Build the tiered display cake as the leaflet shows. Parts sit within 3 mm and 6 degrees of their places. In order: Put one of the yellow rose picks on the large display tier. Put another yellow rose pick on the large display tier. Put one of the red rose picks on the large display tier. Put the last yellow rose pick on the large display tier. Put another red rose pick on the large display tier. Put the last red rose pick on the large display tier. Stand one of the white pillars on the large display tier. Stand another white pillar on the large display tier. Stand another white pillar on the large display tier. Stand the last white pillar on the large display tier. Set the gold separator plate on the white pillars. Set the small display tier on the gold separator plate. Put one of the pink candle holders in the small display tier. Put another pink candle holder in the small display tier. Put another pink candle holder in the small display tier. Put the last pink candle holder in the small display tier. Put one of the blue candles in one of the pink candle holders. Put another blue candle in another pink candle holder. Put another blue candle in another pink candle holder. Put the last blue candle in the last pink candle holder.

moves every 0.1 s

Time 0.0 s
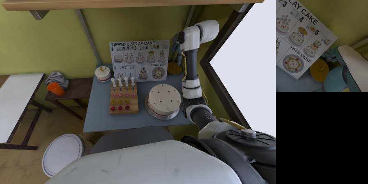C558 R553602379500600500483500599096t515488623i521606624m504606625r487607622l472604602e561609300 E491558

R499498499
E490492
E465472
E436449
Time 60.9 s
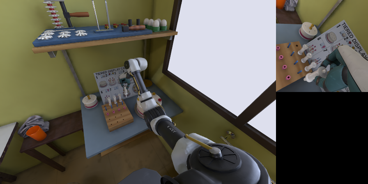C540 R477613401498600501410498544005t515532624i516559625m507545563r490543556l478541551e518602324 E468540

R557500507
R557501506500498499500
R554503506500496500500
R546506505500496500500
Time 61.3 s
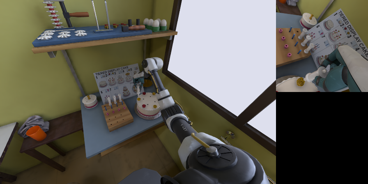C540 R500614404499600500409499541005t515532624i516559625m507545563r490543556l478541551e539601327 E468540

R536510503500497500500
R522511501500498500500
R510510500
R503505499
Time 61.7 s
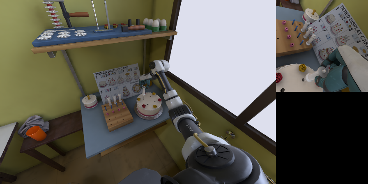C540 R508619405499600500408499539005t515532624i516559625m507545563r490543556l478541551e548600326 E468540

hold
Rt503516495
hold
hold
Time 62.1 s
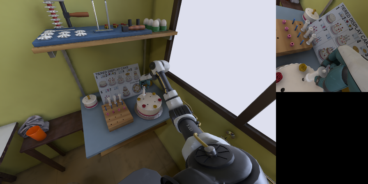C540 R509620405499600500408499539005t516532624i516559625m507545563r490543556l478541551e548600326 E468540

hold
R499500499
R499502500500499501500
R499503500
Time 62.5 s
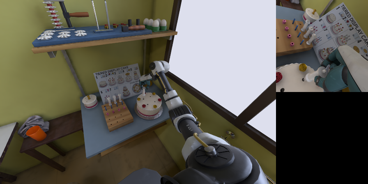C540 R509621405498600500408498538005t516532624i516559625m507545563r490543556l478541551e548600326 E468540

R500503499
R499504498
R499504498
R499504499
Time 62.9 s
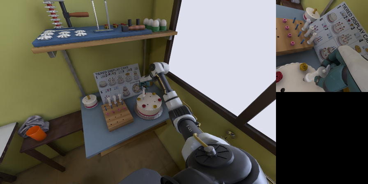C540 R509623406498600500408498538005t516532624i516559625m507545563r490543556l478541551e548601325 E468540

R500504499
R500504498
R500504498
R500503498
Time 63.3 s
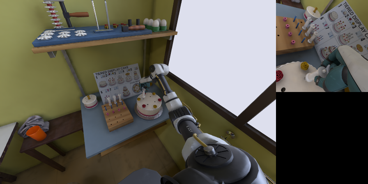C540 R509626406498600500408498538005t516532624i516559625m507545563r490543556l478541551e548602325 E468540

R499504498
R499504498
R500504499
R500504499
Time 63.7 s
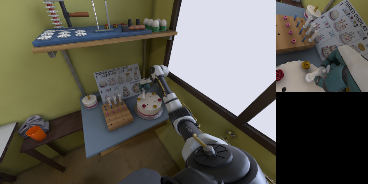C540 R509628406498600500408498538005t516532624i516559625m507545563r490543556l478541551e548602324 E468540

R500504498
R500504498
R500503498
R499503498
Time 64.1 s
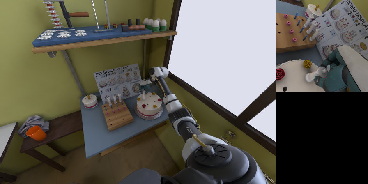C540 R509631405498600500408498538005t516532624i516559625m507545563r490543556l478541551e548603323 E468540

R499503499
R499502499
hold
R500499498
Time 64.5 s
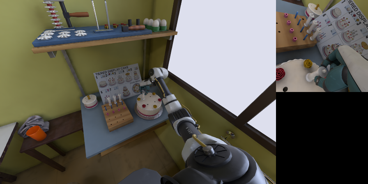C540 R509632406498600500408498538005t516532624i516559625m507545563r490543556l478541551e548604323 E468540

hold
hold
Rt502511497i501488496
Rt500503499i500497499
Rt500499500i500501500
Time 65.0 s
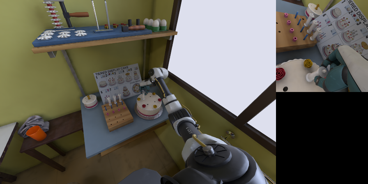C540 R509632406498600500408498538005t516532624i516559625m507545563r490543556l478541551e548604323 E468540

Rt500497500i500503500
Rt500495500i500506500m500500501
Rt500486500i500515500m500501503r500499502l501498503
Rt500490500i500512500m500498506r500498506l500498505
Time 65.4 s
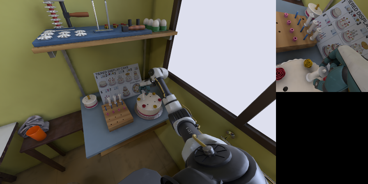C540 R509632406498600500408498538021t516522624i516571626m507546565r490542557l479540553e548604323 E468540

Rt500494500m499500506r500499504l500499504
Ri499501500m499500506r500497504l500500502
Rm500499505r500498504l501500502
R499495498m500499504
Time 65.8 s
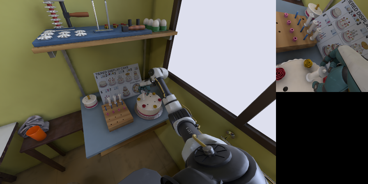C540 R509632406498600500408498538025t515519624i515575626m506544572r490539563l479539557e548604323 E468540

R499486498m500500502l500500502
R498475498500501500500m500500501r500501502l500500502
R491468498500502500500
R480468498500504500500
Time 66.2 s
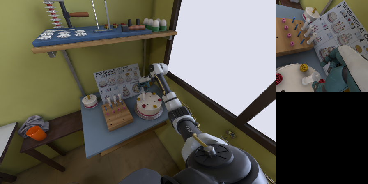C540 R506622405498600500408498540025t515519624i515575626m506544574r490540566l478539559e547602325 E468540

R461479502500506500500l500500501
R445493506500508499500
R434504506500510499500
R432511505501511499500
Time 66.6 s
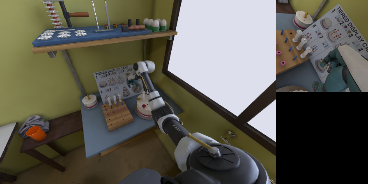C540 R483621408498600500414499551025t515519624i515574626m506544574r490540566l478539559e527601326 E468540

R431516502501511500500
R434519499501511500500
R440521496501511499500
R448521495501509499500
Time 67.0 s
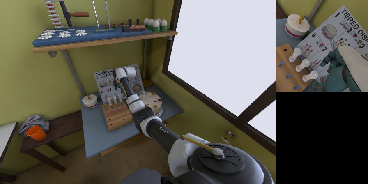C540 R457629408499600500423499564025t515519624i515574626m506544574r490540566l478539559e505600322 E468540

R463519495501507500500
R478514497
R491508498501502500500
hold
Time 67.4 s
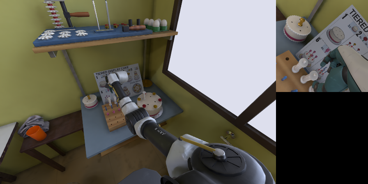C540 R449635407499600501427499568025t515519624i515574626m506544574r490540566l478539559e497598319 E468540

hold
R500498498
R500502498t499505500i500494500
R500518498
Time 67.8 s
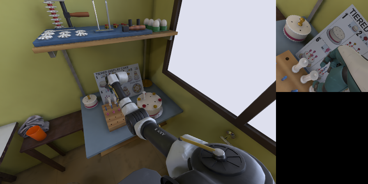C540 R449636407499600501427498568021t515521624i515572626m506544574r490540566l478539559e497598319 E468540

R500531497i500493500
R500526498t500504500i500493500
R499511499t500504500i500493500
Rt500504500i500493500
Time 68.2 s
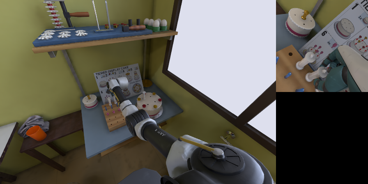C540 R449646407499600501427499568012t515526624i515563626m506544574r490540566l478539559e498600318 E468540

Rt500504500i501493500
R500498498t500504500i501493500
Rt500504500i501493500
Ri501495498
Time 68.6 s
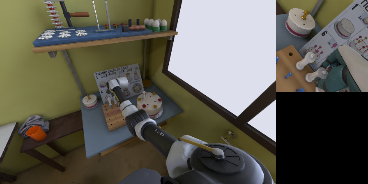C540 R449645407499600501427498568007t515528625i516558627m506544574r490540566l478539559e498600318 E468540

Rt501509497i502489495m500500498r500500498l501500498
Rt502516495i503484493m500500497r500500497
Rt502518494i503483493m500500497l501500497
Ri503483493m500500497r500500497
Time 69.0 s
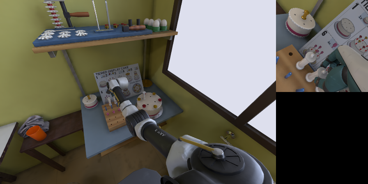C540 R449646407499600501427499568005t515530624i517557625m506544571r490540563l479539557e498600318 E468540

R500495498m500500497r500500497l501500498
R500488498t502516495i502482493m500500497r500500497l500500498
R500479498m500500497r500500497l500500498
R500468498
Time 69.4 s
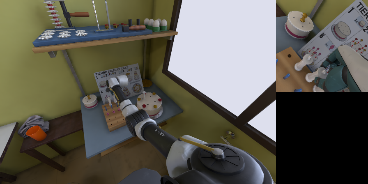C540 R449640407499600501427498568005t515530624i516557626m506544567r490540560l479540554e498600318 E468540

R500458499m500500497r500501497l500501498
R503449499499499500500
R508446499499498500500
R516452500500497500500i503483493m500501498r499501499l500501498
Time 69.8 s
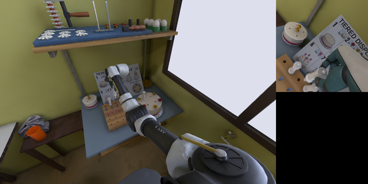C540 R451620407499600501426498567005t515530624i516557626m507544565r490541557l479541552e497596321 E468540

R526464501500497500500
R539475504500496500500
R548487505500494500500m500500499r500501499
R554495506500494500500
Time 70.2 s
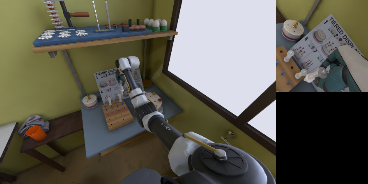C540 R468612410499600501421498562006t515530624i516557626m507545563r490542556l478541551e507595325 E468540

R555499507499495500500
R555500507499496500500
R555500507500497500500
R555500506500497500500
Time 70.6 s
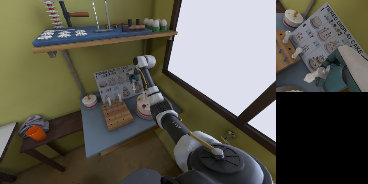C540 R491613413499600501418498557006t515530624i516557626m507545563r490542556l478541551e525596329 E468540

R555500505500497500500
R556503503500498500500
R553505500500499500500
R546507496500499500500
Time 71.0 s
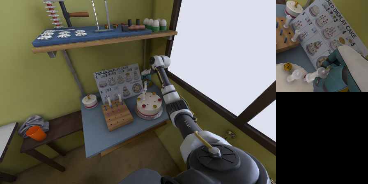C540 R514615415499600501416499555006t515530624i516557626m507545563r490542556l478541551e544595330 E468540

R537508493
R524510493
R514509495
R505505497
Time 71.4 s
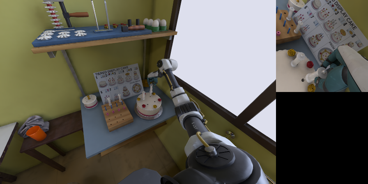C540 R524619413499600500416498554006t515530624i516557626m507545563r490542556l478541551e555596327 E468540

hold
hold
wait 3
R500497498
hold
